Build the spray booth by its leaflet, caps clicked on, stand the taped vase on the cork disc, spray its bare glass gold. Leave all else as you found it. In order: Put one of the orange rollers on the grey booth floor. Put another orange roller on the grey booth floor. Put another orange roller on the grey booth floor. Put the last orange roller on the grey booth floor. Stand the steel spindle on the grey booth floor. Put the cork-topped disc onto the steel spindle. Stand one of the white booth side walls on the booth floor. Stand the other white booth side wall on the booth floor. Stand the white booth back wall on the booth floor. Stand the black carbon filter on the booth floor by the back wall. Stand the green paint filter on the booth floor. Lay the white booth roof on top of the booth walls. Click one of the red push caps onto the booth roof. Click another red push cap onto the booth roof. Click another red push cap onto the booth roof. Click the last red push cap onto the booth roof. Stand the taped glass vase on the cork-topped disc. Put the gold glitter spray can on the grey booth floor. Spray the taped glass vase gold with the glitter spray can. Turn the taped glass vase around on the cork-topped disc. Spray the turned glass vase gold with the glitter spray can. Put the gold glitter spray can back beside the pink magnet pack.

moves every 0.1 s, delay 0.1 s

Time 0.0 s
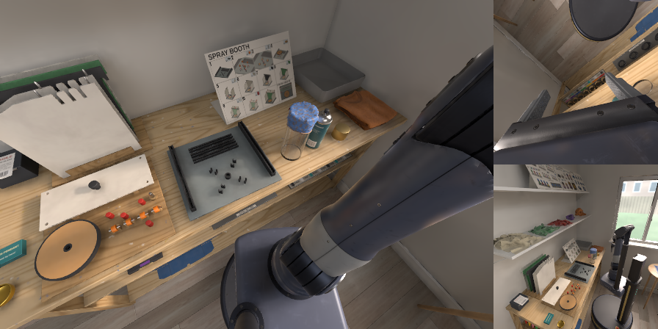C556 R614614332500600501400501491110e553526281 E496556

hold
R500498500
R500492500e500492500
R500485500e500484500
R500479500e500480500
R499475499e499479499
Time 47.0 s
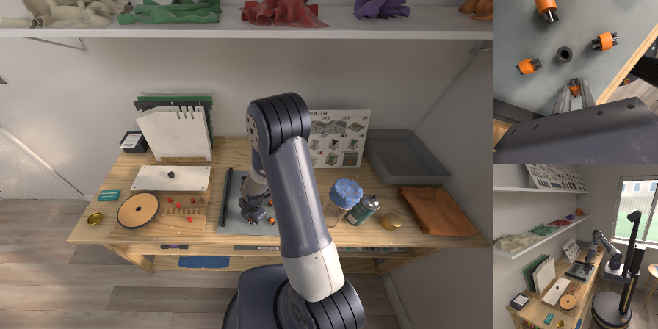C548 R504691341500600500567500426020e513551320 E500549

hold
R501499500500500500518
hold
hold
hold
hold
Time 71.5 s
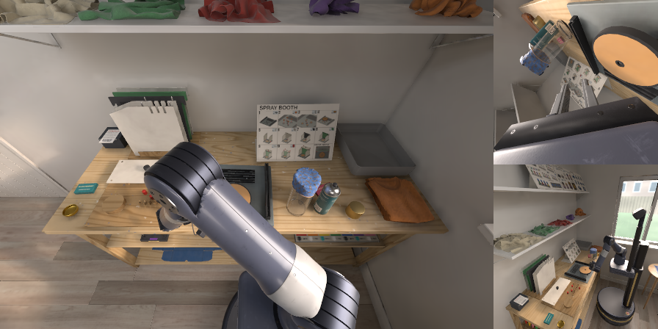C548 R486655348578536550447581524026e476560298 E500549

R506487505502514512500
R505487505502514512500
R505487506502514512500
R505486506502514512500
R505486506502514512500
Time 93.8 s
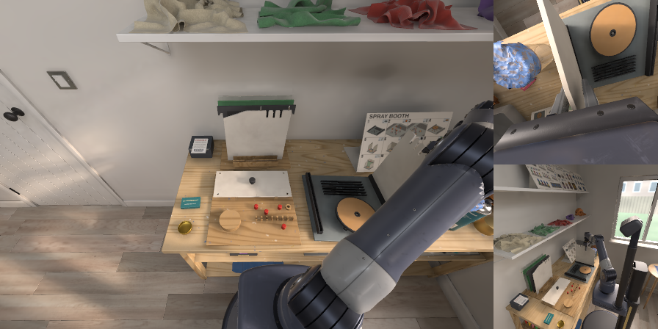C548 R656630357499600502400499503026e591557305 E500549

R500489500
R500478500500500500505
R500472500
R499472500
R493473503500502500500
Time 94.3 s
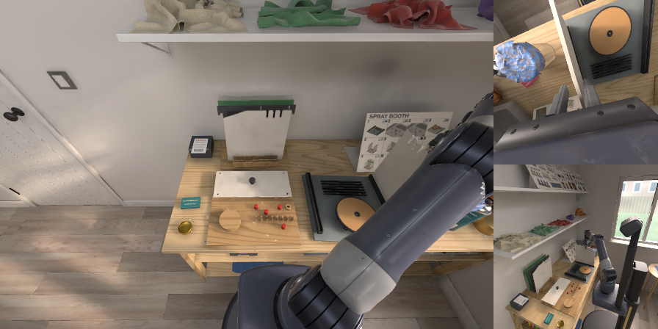C548 R656621358499600502400499503031e591556304 E500549

R486478505500504500500
R478483507500505500500
R471489509500507500500
R461493511500510500500
R453495511499512500500
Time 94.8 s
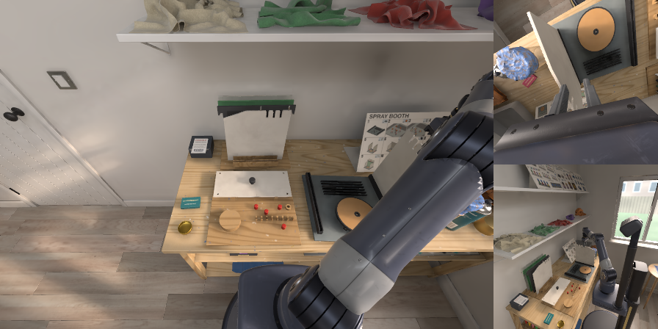C548 R645612362500600502401499513031e584551304 E500549

R448498509499513501500
R447501508500514501500
R446501507500514501500
R446501506499513501500
R447501506499513501500
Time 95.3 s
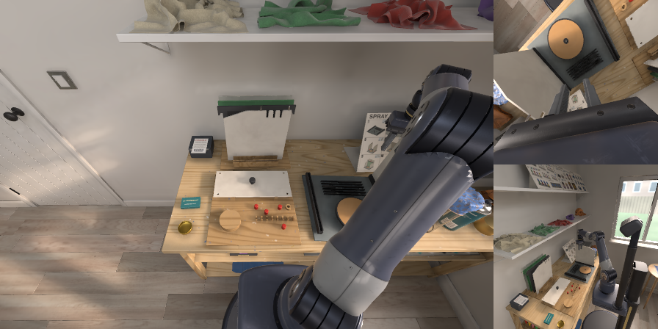C548 R614612367499600500408499540031e565538300 E500549

R447500507500514502500
R446499508499515503500
R447498509499514502500
R447496509499514502500
R446495509499514503500
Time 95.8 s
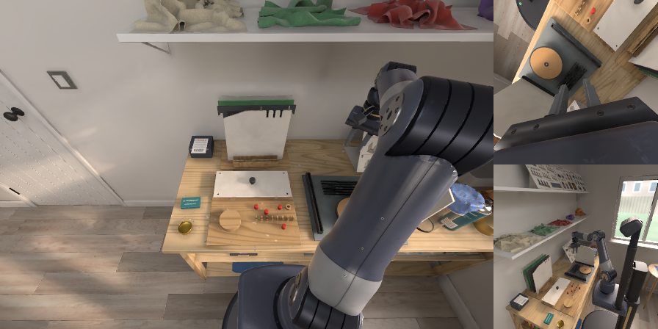C548 R587612371496600500421497561031e555534297 E500549

R447495510498515503500
R447496510498515502500
R449496511499515501500
R448497511500516500500
R448498512501517499500
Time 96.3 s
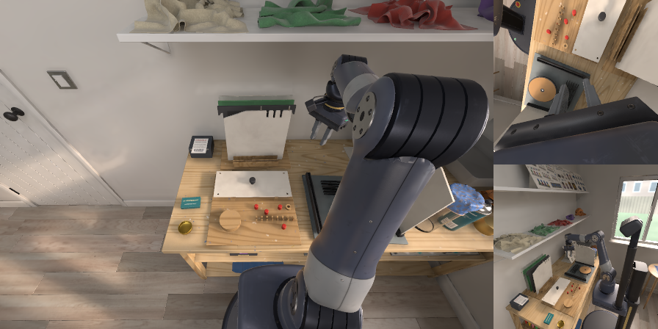C548 R555609378494600499445497583031e544533298 E500549

R449499512502518499500
R449499512504518499500
R449500512504517498500
R449500511505517499500
R450500510506517500500
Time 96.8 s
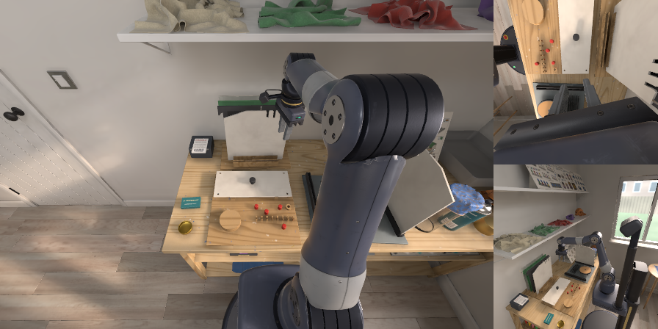C548 R529609384497600505472494596031e537533299 E500549

R456500508506515500500
R463500507506512501500
R472500504505509502500
R481499502503506501500
R491499501
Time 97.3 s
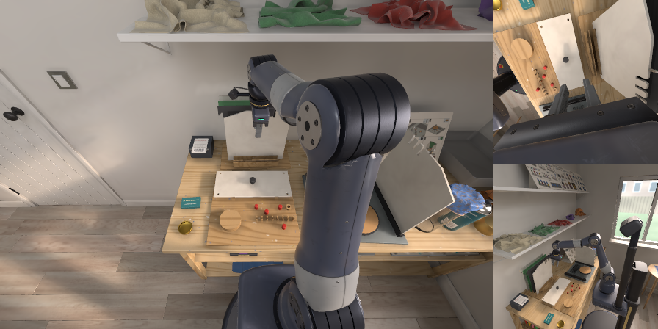C548 R508609388499599516495484599031e529534299 E500549

hold
hold
hold
hold
R502500499
R503500499
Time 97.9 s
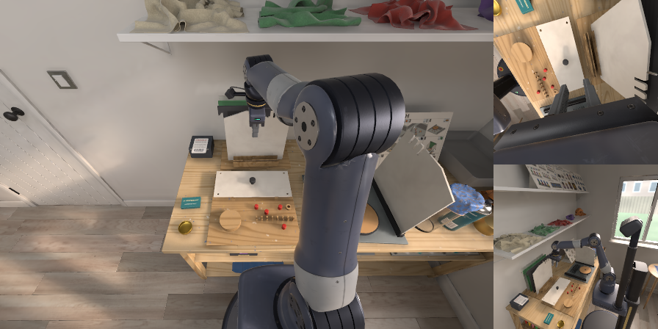C548 R506609389499599516496484599031e528534299 E500549

R502499499
hold
hold
hold
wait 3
R501500510
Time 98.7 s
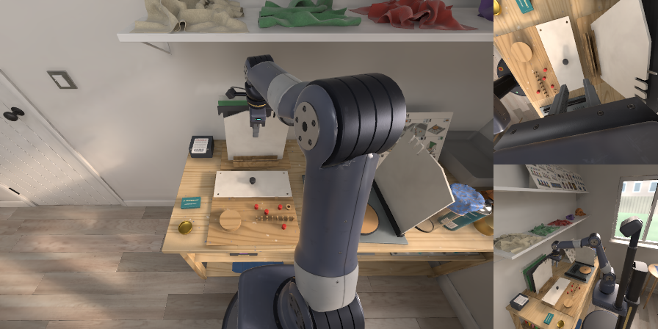C548 R507609388499599516496484599031e528534299 E500549

R500501522
R500503532
R500503536
R500503538
R499502538
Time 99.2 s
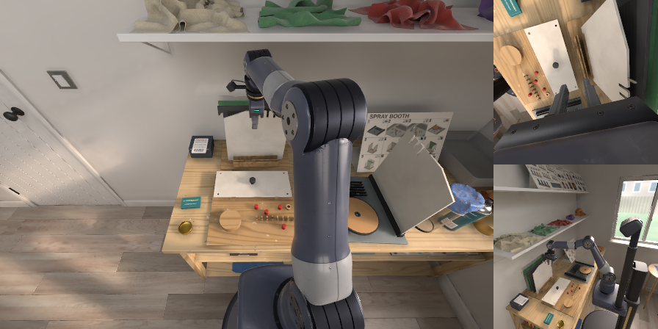C549 R506611404499599516496484599031e526540311 E500549

R499502538
R499503538
R500502537500501501500
R500503535
R500510526501500500500
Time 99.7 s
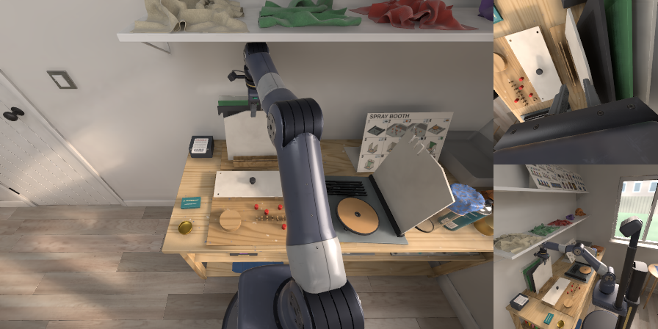C549 R506612425498599515497485599031e524559331 E500549

R500519516
R501519508
R501516503
R501510500
hold
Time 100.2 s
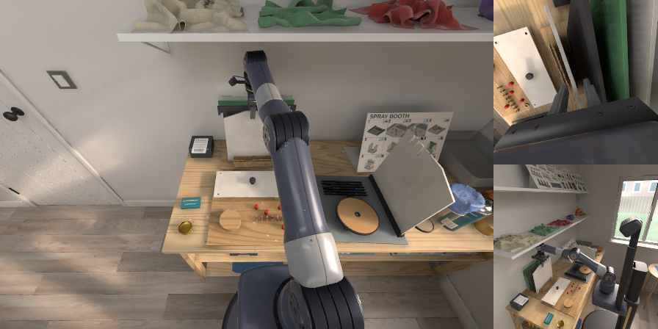C549 R505622432498599516497484599031e522572340 E500549

R501499499
R501499499500500500496
hold
R501499499500500500496
hold
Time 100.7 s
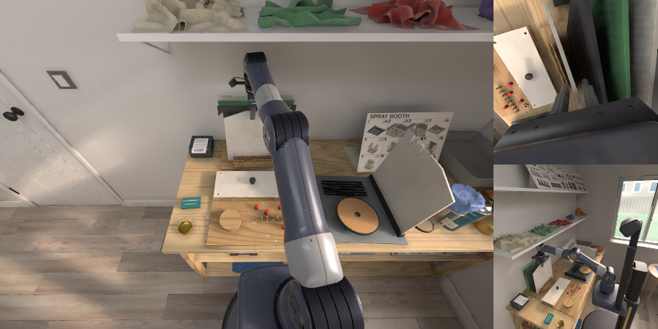C549 R505622432499599516497484599024e522573340 E500549

R501499499500500500496
hold
R501499499500500500496
hold
R500499498500500500496
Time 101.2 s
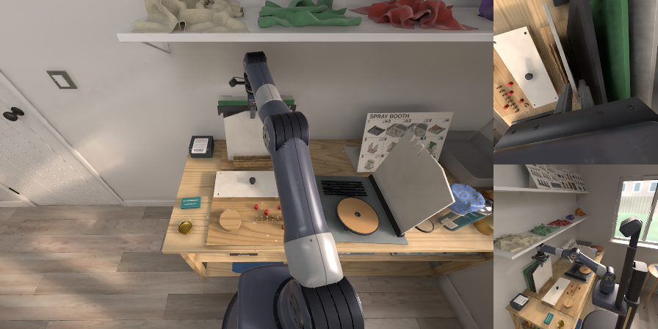C549 R505622432499599515497485599016e522573340 E500549

hold
R501499499501500500497
hold
R501499499500500500497
hold
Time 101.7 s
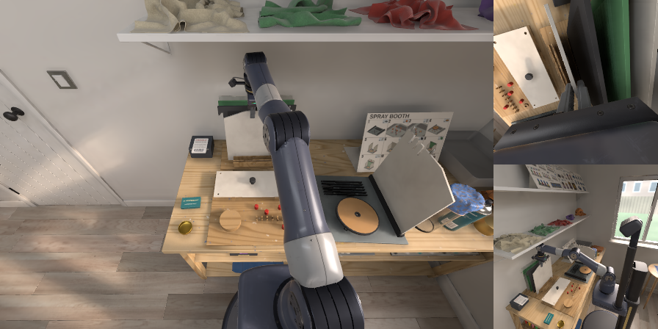C549 R505622432499599515497485599010e522572340 E500549

hold
R501493499
R501486498
R501478496
R501476495
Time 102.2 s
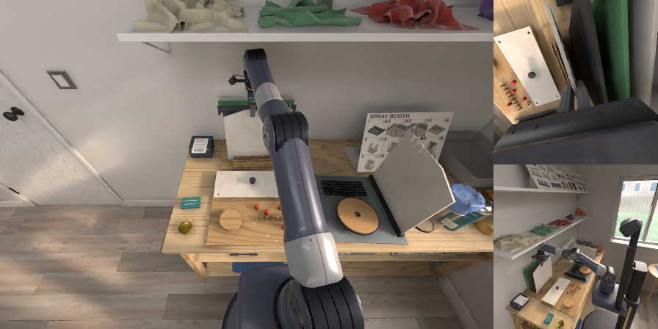C549 R505617430499599514497486599009e522572340 E500549

R501479496
R501484497
R501489498
R501495499501500500497
hold
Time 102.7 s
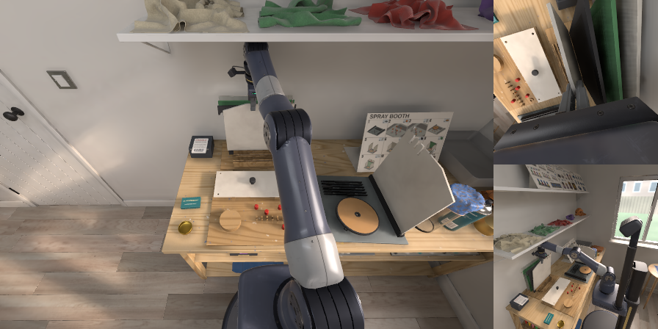C549 R505611429499599515497485599006e523570338 E500549

R501499499
R501498498501500500506
hold
hold
hold
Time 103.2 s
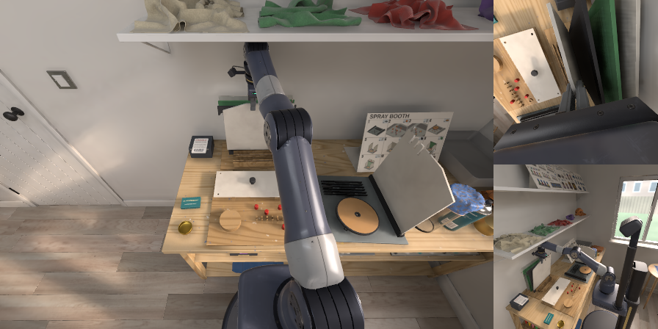C549 R505611429498599516497484599006e523569338 E500549

R501497494503500500504
R501497488506500500500
R501496480506501500500
R501497476506501500500
R501497472506500500500
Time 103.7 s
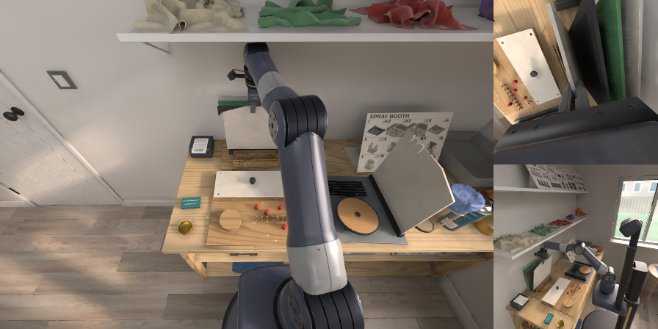C549 R505611422498597525498475597006e524552325 E500549

R503497470505499500500
R510498470503496499500
R519498471502493498500
R529496473500489496500
R536494476498485495500
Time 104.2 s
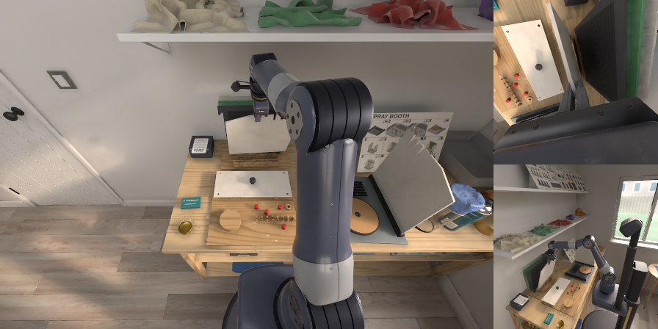C548 R513610407498595530486470594006e529538308 E500549

R538494480497483495500
R538493482497483496500
R536492483497483496500
R534491483498483496500
R532490481498483496500
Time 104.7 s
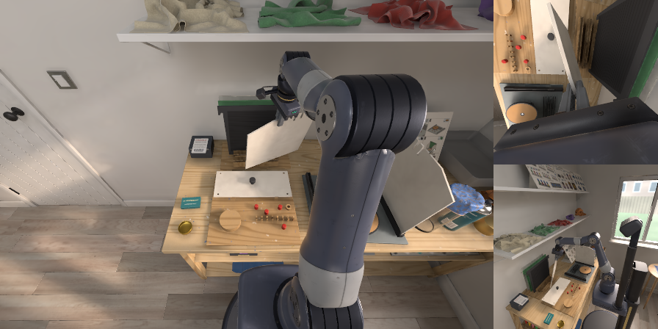C549 R533607397496597523453478586006e537534301 E500549

R531489480498483496500
R529488478499482495500
R528486477499482495500
R527487475498483496500
R527491475498483496500
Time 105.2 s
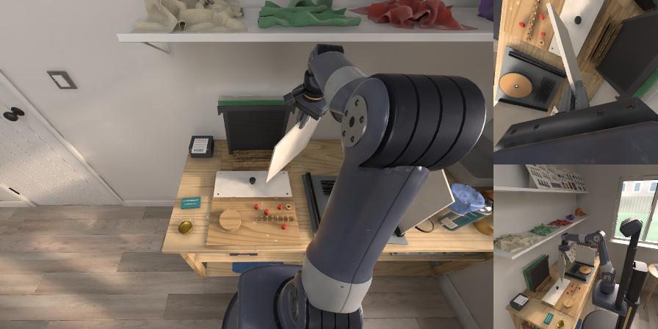C548 R547602387497598519428485568006e541531294 E500549

R526495475498482495500
R526498476498482495500
R527502475497483496500
R527504475497483497500
R526506474497482497500
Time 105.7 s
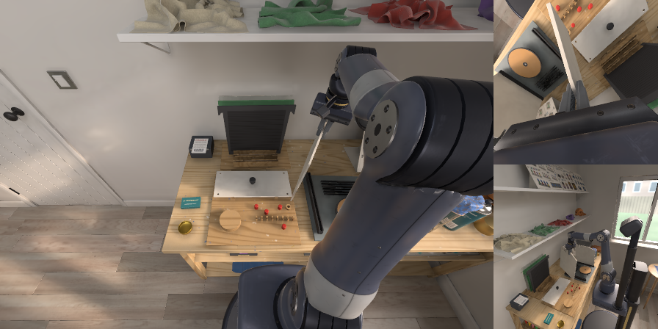C548 R562601373499599513408494540006e543529285 E500549

R525507474497483498500
R523508474496483498500
R521507476497484498500
R516505481498488499500
R511504486498491500500
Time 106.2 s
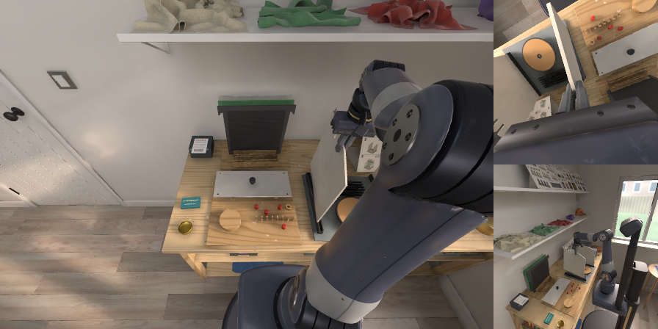C548 R574606360500600506400499509006e545527280 E500549

R505502493
hold
hold
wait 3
R499499499
hold
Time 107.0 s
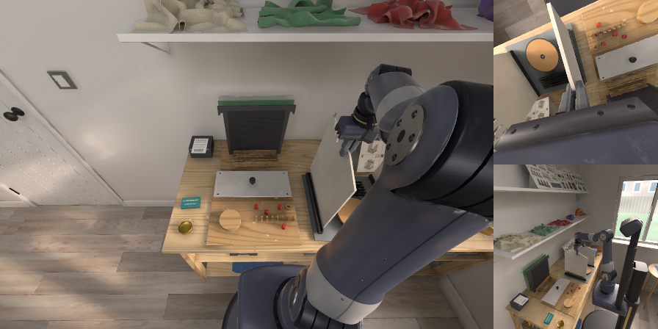C548 R576607357499600504400499503006e545527279 E500549

hold
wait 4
R501505500502500500500
R502510501
R501507500501500500500
R500501500
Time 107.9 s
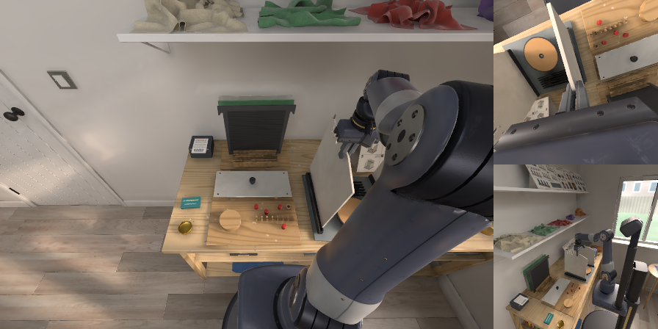C548 R577610358499600506400499503006e545527280 E500549

hold
hold
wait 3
R499503499
R498508498501500500500
R499511498
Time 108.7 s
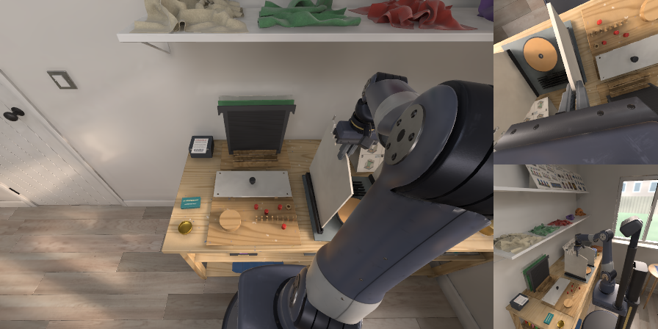C548 R576611358499600506400499503006e545527280 E500549

R500510498
R500507495
R500503492
R500502493500500500500
R500503497499500500500
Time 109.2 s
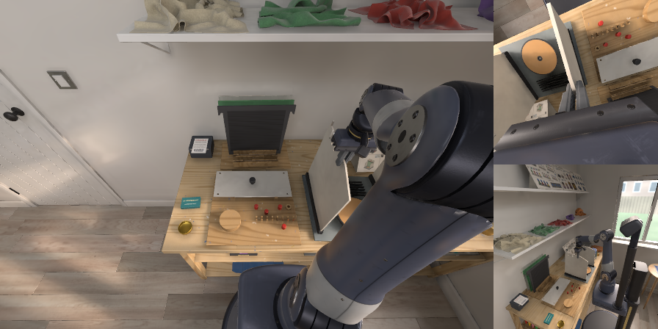C548 R576616355499600507400499503006e545527279 E500549

R500504500497500500500
R500505503496500500500
R500505505496500500500
R500505505496500500500
R500504505
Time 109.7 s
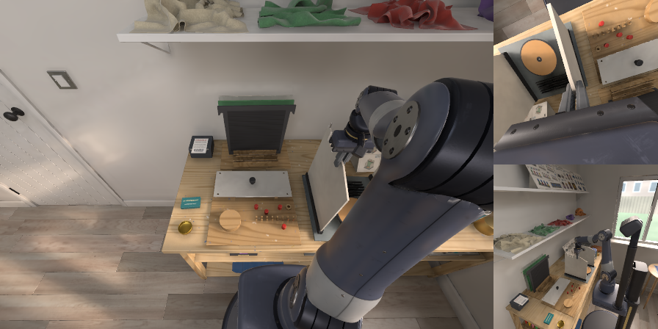C548 R576619357499600504400499503006e546528282 E500549

R501503505498500500500
R501502506498500500500
R500502505
R500501503
R500499501500500500500
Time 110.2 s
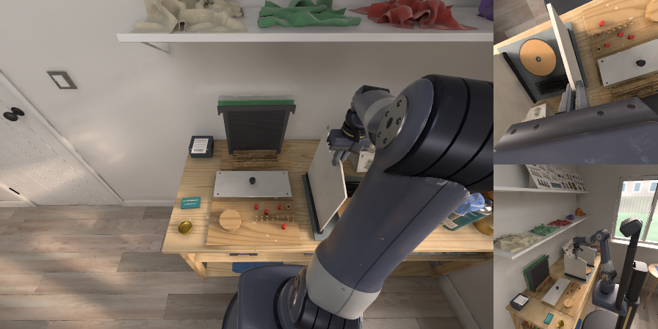C548 R576621360499600500400499503006e548530288 E500549

hold
hold
R500500499501500500520
hold
hold
